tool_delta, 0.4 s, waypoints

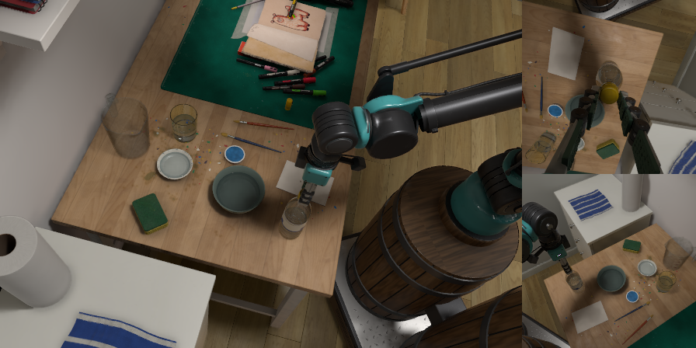R 206 903 469, 0 100 0, -25 0 -97, 30. Camera 1873, 10 87 49, 99 -11 0

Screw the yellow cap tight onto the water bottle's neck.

R500500506500500518470
